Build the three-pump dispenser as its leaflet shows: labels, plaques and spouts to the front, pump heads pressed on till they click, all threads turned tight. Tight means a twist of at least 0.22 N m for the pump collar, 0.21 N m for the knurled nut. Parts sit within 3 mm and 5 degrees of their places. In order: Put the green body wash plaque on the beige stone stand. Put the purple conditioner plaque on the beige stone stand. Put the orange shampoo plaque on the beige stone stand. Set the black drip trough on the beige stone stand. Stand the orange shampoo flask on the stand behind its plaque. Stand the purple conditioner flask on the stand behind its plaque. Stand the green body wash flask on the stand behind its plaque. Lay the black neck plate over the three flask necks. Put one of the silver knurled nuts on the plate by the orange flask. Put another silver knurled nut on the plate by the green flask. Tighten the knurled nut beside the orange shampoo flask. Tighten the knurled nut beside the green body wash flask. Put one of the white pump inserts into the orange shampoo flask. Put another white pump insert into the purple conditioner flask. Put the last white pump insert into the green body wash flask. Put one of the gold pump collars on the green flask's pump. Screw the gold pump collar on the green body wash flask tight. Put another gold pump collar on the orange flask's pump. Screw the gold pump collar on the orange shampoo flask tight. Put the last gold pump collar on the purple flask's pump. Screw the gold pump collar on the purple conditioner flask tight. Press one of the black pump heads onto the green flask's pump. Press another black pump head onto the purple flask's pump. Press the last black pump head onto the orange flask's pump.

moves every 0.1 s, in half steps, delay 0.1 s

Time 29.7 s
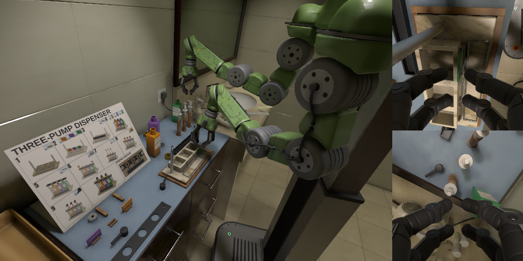C531 R498601524500600500400500497010t518487647i518512646m482512646r482487646e557559479 L515634442477597490587516453019t518516646i518480647m482486646r482515646e563584379

L470490395500500494500i500502500
L470496395500500494500
L471498397502500496500
L470500395502500496500m500499500
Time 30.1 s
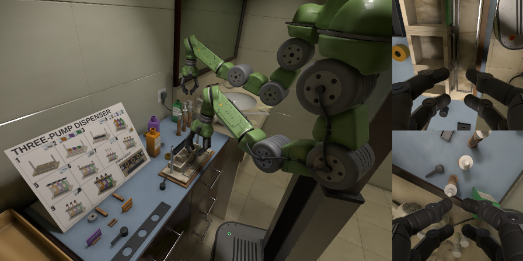C531 R498600524500600500400500497010t518487647i518512646m482512646r482487646e557559479 L509630421481598492587513452018t518517647i518483647m482484646r482517646e566585365

L468500397500500494500
L465500396
L462500399499500496500
L456498402500500494500
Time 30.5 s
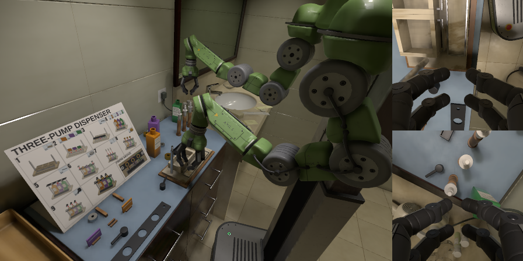C531 R498600524500600500400500497010t518487647i518512646m482512646r482487646e557559479 L502630399484599494587511452018t518517647i518483647m482483646r482517646e570586356

L449498406502498496500
L442498410500498497500
L435498413500500497500
L427498420502500496500
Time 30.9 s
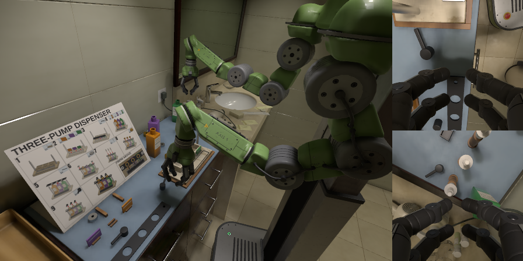C531 R498600524500600500400500497010t518487647i518512646m482512646r482487646e557559479 L491630379488599495588508453018t518517647i518483647m482483646r482517646e568586354

L423498427502500496500
L417496432499500496500
L412496436500500497500
L411496438500500497500
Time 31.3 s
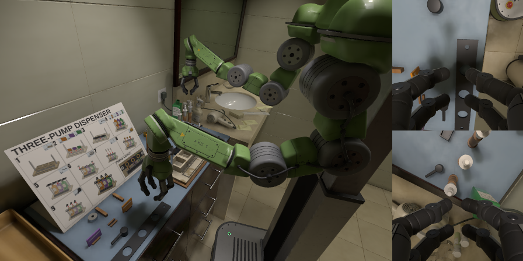C531 R498600524500600500400500497010t518487647i518512646m482512646r482487646e557559479 L475630362493600497588505453018t518517647i518483647m482483646r482517646e554585354

L411496441500500497500
L409494442500502497500
L411496441503502497500
L411500441503500497500
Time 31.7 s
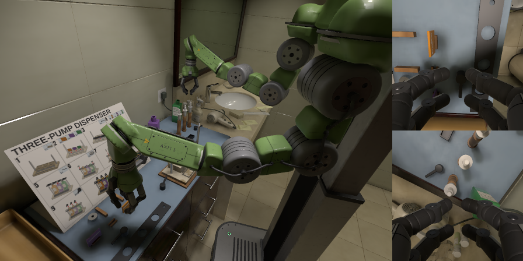C531 R498600524500600500400500497010t518487647i518512646m482512646r482487646e557559479 L455630349497600498588502452018t518517647i518483647m482483646r482517646e534579351

L411506443500500497500
L430520456
L455538471500500500500
L479534486
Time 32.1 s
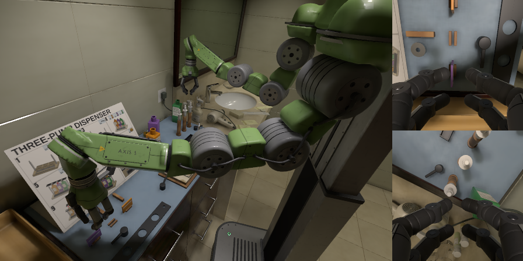C531 R498600524500600500400500497010t518487647i518512646m482512646r482487646e557559479 L437632337500600500588500452018t518517647i518483647m482483646r482517646e515570345

L494512497
hold
hold
hold
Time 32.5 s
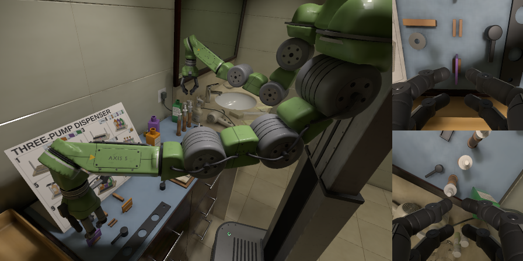C531 R498600524500600500400500497010t518487647i518512646m482512646r482487646e557559479 L435637335500600500588500452018t518517647i518483647m482483646r482517646e511570344

hold
L501500501
L501498504
hold
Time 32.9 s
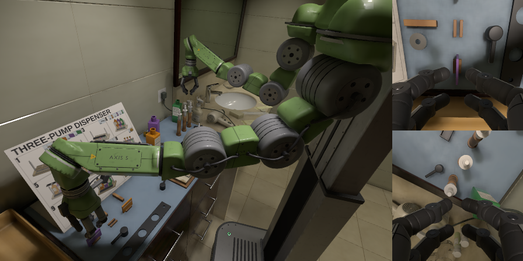C531 R498600524500600500400500497010t518487647i518512646m482512646r482487646e557559479 L434637336500600500588500452018t518517647i518483647m482483646r482517646e512570344

hold
hold
L503526500
L503550500
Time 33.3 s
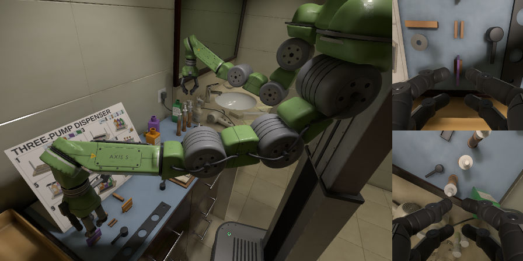C531 R498600524500600500400500497010t518487647i518512646m482512646r482487646e557559479 L434637336500600500588500452018t518517647i518483647m482483646r482517646e511570344

L504552499
L504540499501500501500
L504522499
L503506500
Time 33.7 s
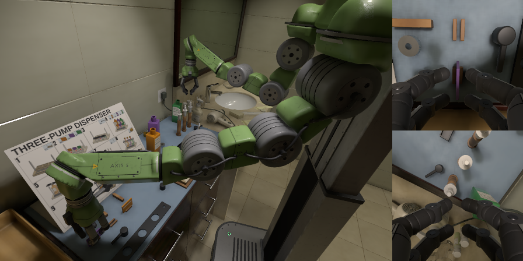C531 R498600524500600500400500497010t518487647i518512646m482512646r482487646e557559479 L435647336500600500588500452018t518517647i518483647m482483646r482517646e511572344

L503498500500500500500
hold
hold
hold
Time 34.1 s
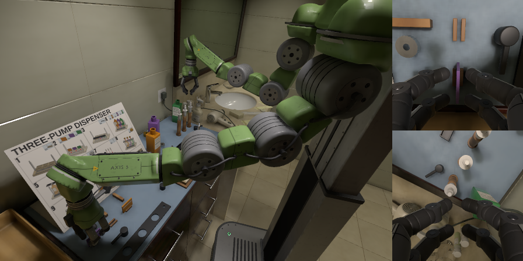C531 R498600524500600500400500497010t518487647i518512646m482512646r482487646e557559479 L435648336500600500588500452018t518517647i518483647m482483646r482517646e511572344

hold
L504498499
hold
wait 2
Lt500495500i500505500m500504500r500496500
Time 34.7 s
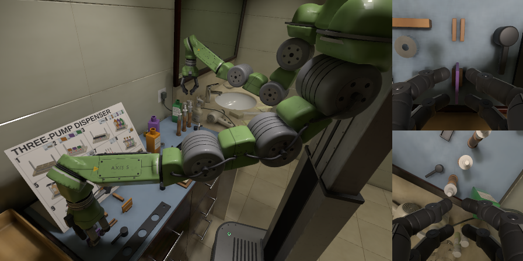C531 R498600524500600500400500497010t518487647i518512646m482512646r482487646e557559479 L435648336500600500588500452018t518517647i518483647m482483646r482517646e511573344

hold
Lt500495500i500505500m500504500r500496500
Lt500495500i500506500m500505500r500496500
Lt500495500i500506500r500496500
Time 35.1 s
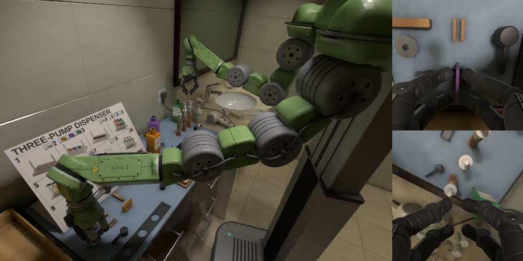C531 R498600524500600500400500497010t518487647i518512646m482512646r482487646e557559479 L435648336500600500588500452007t518511647i518488647m482487646r482513646e511572344

Lt500495500i500506500m500505500r500496500
Lt500499500i500501500m500505500r500496500
Lm500505500r500496500
Lt500498499i500504499m500501500r500499500
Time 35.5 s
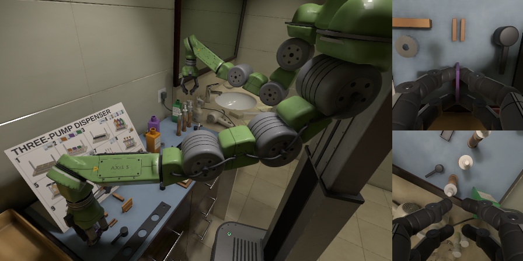C531 R498600524500600500400500497010t518487647i518512646m482512646r482487646e557559479 L435648336500600500588500452002t518509647i518491648m482491647r482509647e511572344

Lt500491496i500513494m500509495r500491495
Lt500485493i500522489m500518490r500482490
Lt500481490i500526485m500524486r500477486
L506480500r500478488
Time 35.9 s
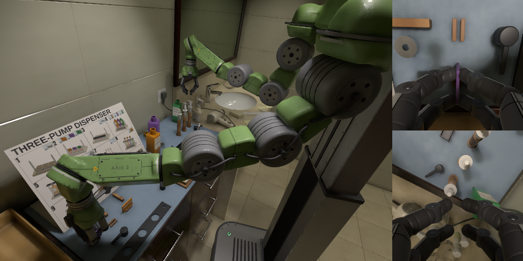C531 R498600524500600500400500497010t518487647i518512646m482512646r482487646e557559479 L435648336500600500588500452000t518507647i518492647m482493646r482508646e511573344

L506448500m500522488
L520432517500500503500t500483491
L549436542
L574454563499500501500
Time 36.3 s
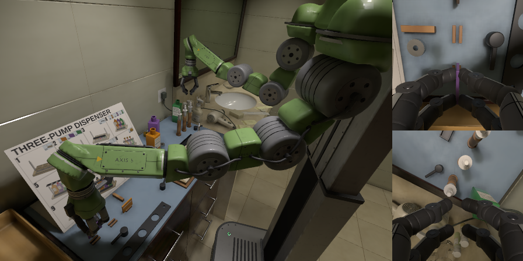C531 R498600524500600500400500497010t518487647i518512646m482512646r482487646e557559479 L438638339499600500588501452000t518507646i518493647m482493646r482507645e514572345

L582472572497500503500
L584488578497500503500
L585494579500500503500
L586496576e575524523
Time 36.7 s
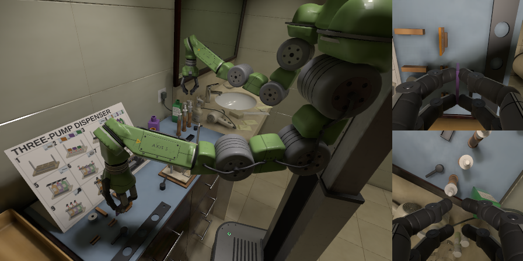C531 R498600524500600500400500497010t518487647i518512646m482512646r482487646e557559479 L454632354495600498588503452000t518507646i518493647m482493646r482507645e532579352

L584496575499500501500e573522520
L586496576499500501500
L587496578499500501500
L587496578500500503500
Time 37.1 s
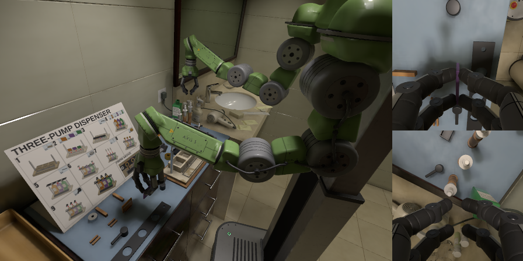C531 R498600524500600500400500497010t518487647i518512646m482512646r482487646e557559479 L470631369493600497588505452000t518507646i518493647m482493646r482507645e549583356

L586494576500500503500
L586494576
L583494579499500501500
L580494582500500503500
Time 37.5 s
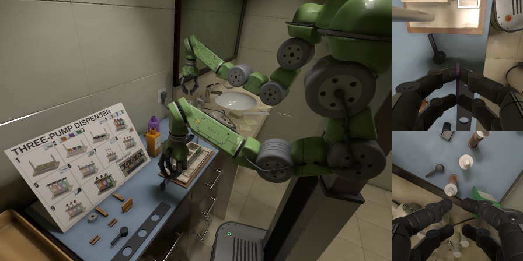C531 R498600524500600500400500497010t518487647i518512646m482512646r482487646e557559479 L490629388490599495588507452000t518507646i518493647m482493646r482507645e563583357

L575494586500500503500
L567492591
L556492597499500501500e490492528
L543492604500500503500e480494543
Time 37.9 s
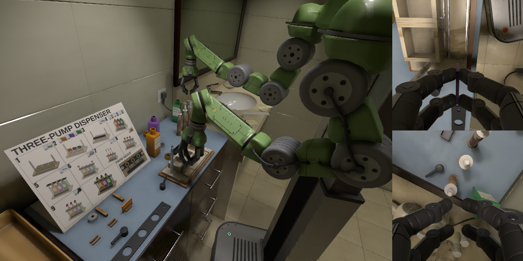C531 R498600524500600500400500497010t518487647i518512646m482512646r482487646e557559479 L505628407487599494587508452000t518507646i518493647m482493646r482507645e568581358

L529494609500500503500e472492558
L518508594500500503500
L512532570
L507534540501500501500
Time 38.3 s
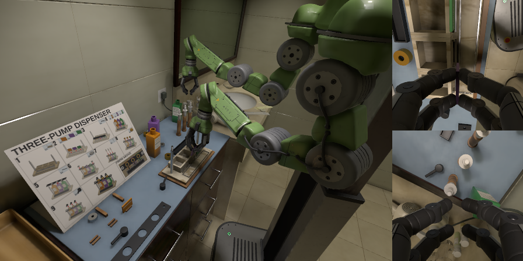C531 R498601524500600500400500497010t518487647i518512646m482512646r482487646e557559479 L510629428485598492587510452000t518507646i518493647m482493646r482507645e563580369

L504518513
hold
hold
hold
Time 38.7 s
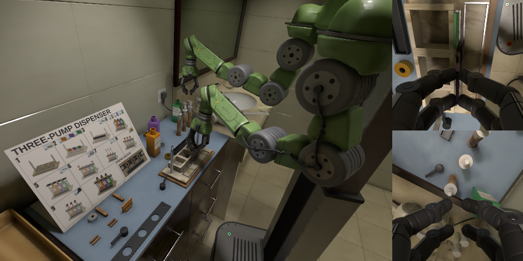C531 R498600524500600500400500497010t518487647i518512646m482512646r482487646e557559479 L510632432484598492587510452000t518507646i518493647m482493646r482507645e562581372

hold
hold
L501500499
L500500497
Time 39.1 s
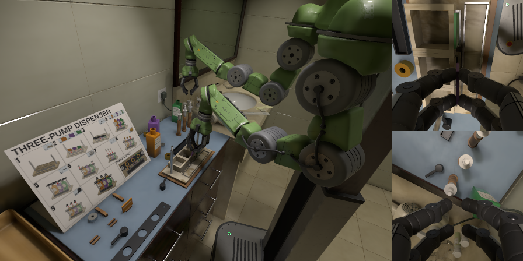C531 R498601524500600500400500497010t518487647i518512646m482512646r482487646e557559479 L510633432484598493587510452000t518507646i518493647m482493646r482507645e562581372

hold
hold
hold
L500512497501502501500
L496522496
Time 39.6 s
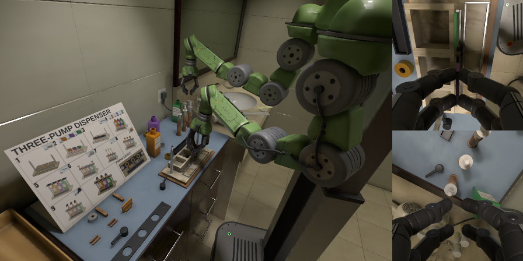C531 R498601524500600500400500497010t518487647i518512646m482512646r482487646e557559479 L510633432484598493587511452000t518507646i518493647m482493646r482507645e562581372

L494524497503502500500
L494520500
L497516500501500501500
L500510500
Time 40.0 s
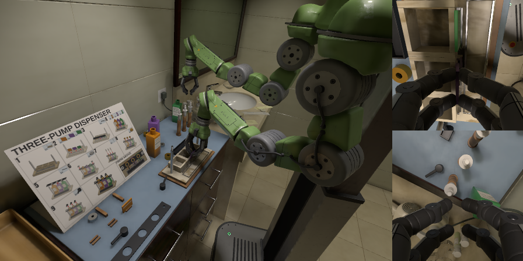C531 R498601524500600500400500497010t518487647i518512646m482512646r482487646e557559479 L509638432484599494586511451000t518507646i518493647m482493646r482507645e562584372

L504506502
L504502502501500499500
L499504496513502491500
L493508490523502484500
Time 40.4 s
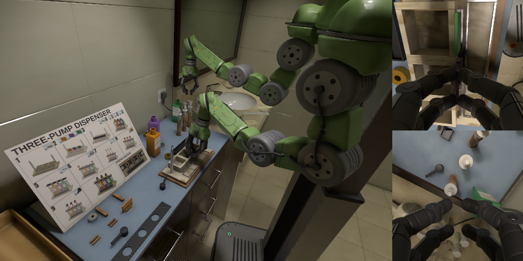C531 R498601524500600500400500497010t518487647i518512646m482512646r482487646e557559479 L509640432484599495586511451000t518507646i518493647m482493646r482507645e562584372

L495508491516502485500
L497506494503502489500
L499502499
hold
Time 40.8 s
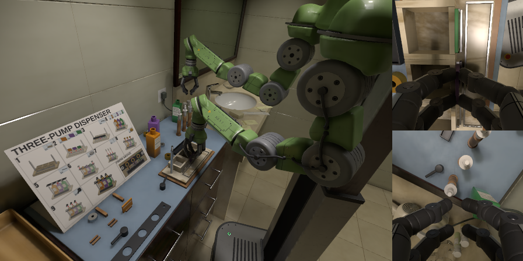C531 R498600524500600500400500497010t518487647i518512646m482512646r482487646e557559479 L508641431494600505587508451000t518507646i518493647m482493646r482507645e561585369

hold
hold
Lt500487493i500519490m500517491r500484492
Lt500495498i500507497m500506497r500494498
Lt500501500i500499500m500499500r500501500
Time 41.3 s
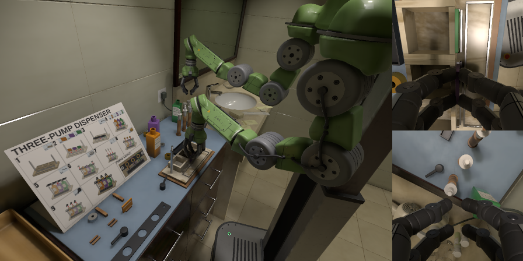C531 R498600524500600500400500497010t518487647i518512646m482512646r482487646e557559479 L508641431494600504587507451000t518507646i518492647m482493646r482507645e561585370

Lt500501500i500499500m500499500r500501500
Lt500502500i500498500m500499500r500502500
Lt500502500i500498500m500498500r500502500
Lt500505500i500495500m500496500r500504500
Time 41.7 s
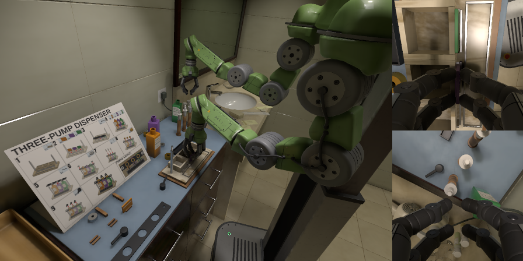C531 R498601524500600500400500497010t518487647i518512646m482512646r482487646e557559479 L508641431494600504587507451003t518509647i518491647m482491646r482510646e561585370

Li500494500m500495500r500505500
L501500499i500494500r500503500
Li500497500m500498500
Li500501500
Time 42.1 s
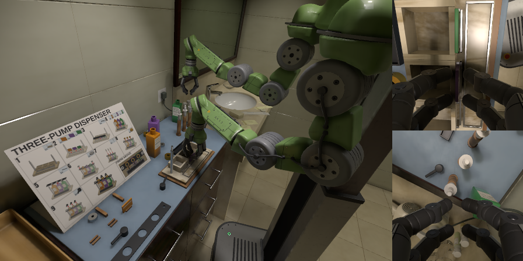C531 R498601524500600500400500497010t518487647i518512646m482512646r482487646e557559479 L508642431494600504587507451013t518514647i518485646m482486646r482514646e561585370

Li500501500
Li500501500
Lr500500501
hold
L502494496t500503499i500497500m500497500r500503500
L503470489t500503500r500503500
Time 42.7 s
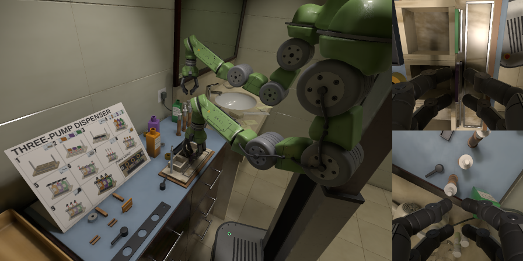C531 R498601524500600500400500497010t518487647i518512646m482512646r482487646e557559479 L508641431494600504587507451012t518514647i518486646m482486646r482514647e561585370

L507446478500498500500
L515448446499498499500
L520464415
L515480397497500497500
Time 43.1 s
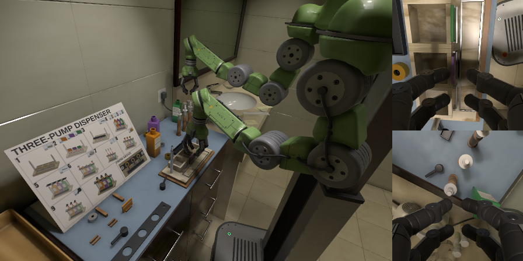C531 R498601524500600500400500497010t518487647i518512646m482512646r482487646e557559479 L509633426494600504587507451018t518517647i518483647m482483646r482517647e563582366

L502490393
Re499498501 L475496398e518508470
L448498407497500497500
L427498420
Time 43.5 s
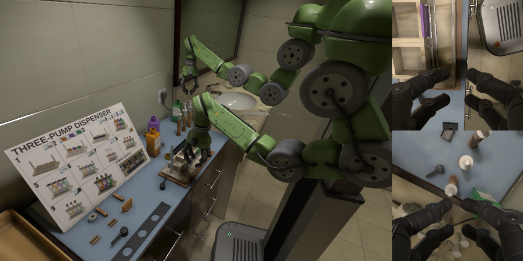C531 R498600524500600500400500497010t518487647i518512646m482512646r482487646e557559479 L509630404496600504587506451018t518517647i518483647m482483646r482517647e571582355

L415498431496498498500
L411498438
L408498440
L405498443499500499500
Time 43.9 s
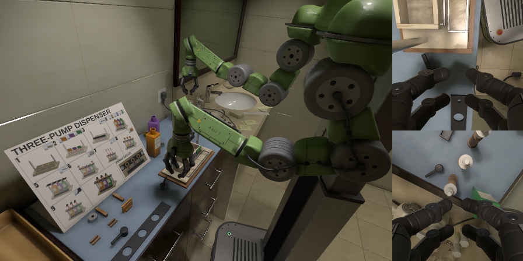C531 R498601524500600500400500497010t518487647i518512646m482512646r482487646e557559479 L492629389498600502588503452018t518517647i518483647m482483646r482517647e563582357

L405498443
L403496445
L405498446499498501500
L405502446
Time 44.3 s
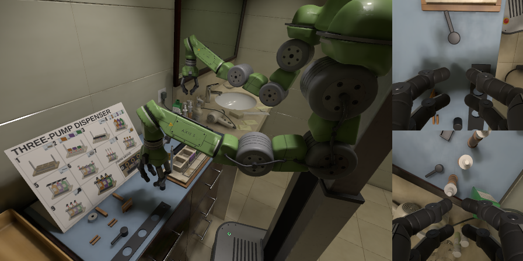C531 R498600524500600500400500497010t518487647i518512646m482512646r482487646e557559479 L471629377500600502588501452018t518517647i518483647m482483646r482517647e546579358

L410510449497500500500
L434528460
L459542475
L482532486
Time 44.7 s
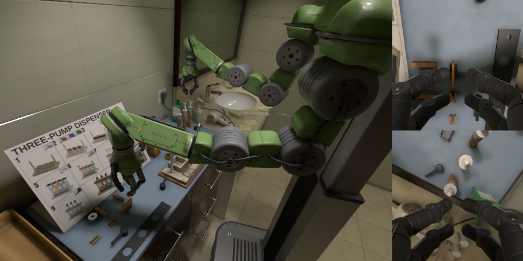C531 R498601524500600500400500497010t518487647i518512646m482512646r482487646e557559479 L454631368501600501588500452018t518517647i518483647m482483646r482517647e529576357

hold
hold
hold
L501528501
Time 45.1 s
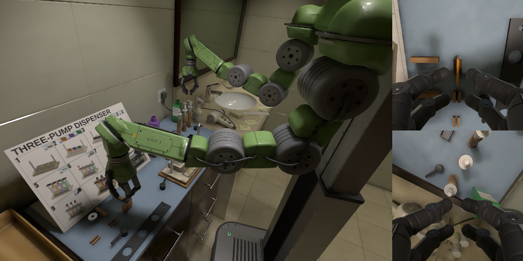C531 R498600524500600500400500497010t518487647i518512646m482512646r482487646e557559479 L451636366500600500588500452018t518517647i518483647m482483646r482517647e527577357

L503554503499498501500
L503556500
L501540499
L503522500
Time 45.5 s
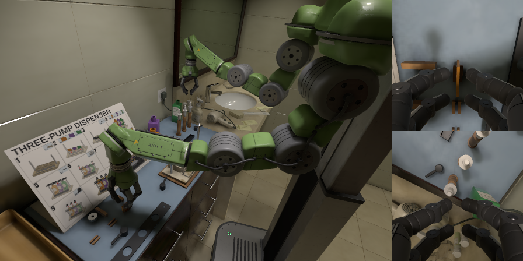C531 R498601524500600500400500497010t518487647i518512646m482512646r482487646e557559479 L451645366500600500588500453018t518517647i518483647m482483646r482517647e528581357

L504506499
hold
hold
hold
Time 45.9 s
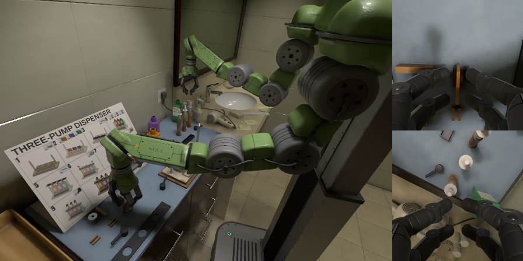C531 R498600524500600500400500497010t518487647i518512646m482512646r482487646e557559479 L451648366500600500588500453018t518517647i518483647m482483646r482517647e528582357

hold
Lt500494500i500505500m500504500r500495500
hold
Lt500494500i500505500m500504500r500495500
Lt500494500i500505500m500504500r500495500
